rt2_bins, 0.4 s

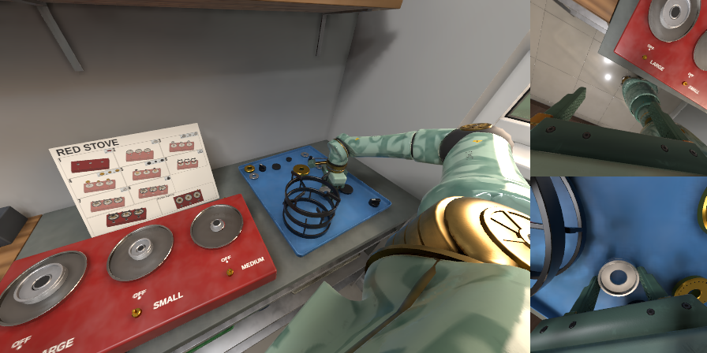R 351 -581 22, 0 0 -100, 80 -60 0, 65. L 357 354 295, 0 0 -100, 0 -100 0, 110. Base. Head -41 40. Camera 128 -55 533, 58 -50 -64, -65 -76 0

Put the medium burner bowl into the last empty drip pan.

0 128 128 152 128 128 128 127 128 128 128 128 128 128 0 128 128 128 128 128
